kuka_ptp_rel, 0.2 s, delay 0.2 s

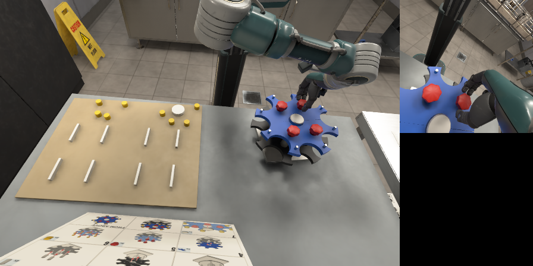R joints 85 15 -100 88 117 -78 -93, 413 77 157, 9 -3 -100, -94 33 -9, 38, tips 15 20 125, 24 73 125, 7 74 125, -10 40 66, -21 39 59. Torso joints 824. Base. Camera 808 -357 611, -58 13 -81, 17 98 4

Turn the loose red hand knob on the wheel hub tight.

PTP_REL {A1 1.66, A2 -4.30, A3 -2.07, A4 0.16, A5 -4.77, A6 -6.97, A7 -18.62}
GRIP(38.3)
SET_torso({t1 -1.2})
